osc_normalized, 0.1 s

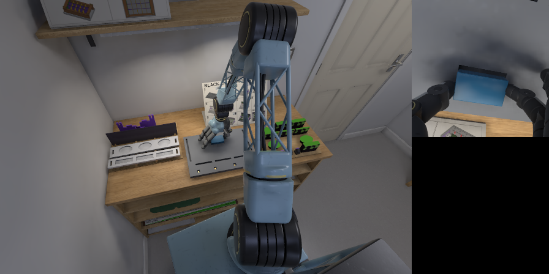R 648 -167 907, 5 4 -100, 3 100 4, 75, tips 0 -50 175, 30 100 174, 0 48 177, -30 100 174. Base. Camera 11 173 1779, 59 -25 -77, -38 -92 0

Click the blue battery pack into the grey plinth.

[0.000, 0.000, 0.006, 0.000, 0.000, 0.000, 0.22, 0.000, 0.000, 0.000, 0.000, 0.000, 0.000, 0.000, 0.000, 0.000, 0.000, 0.000, 0.000, 0.000, 0.000, 0.000]
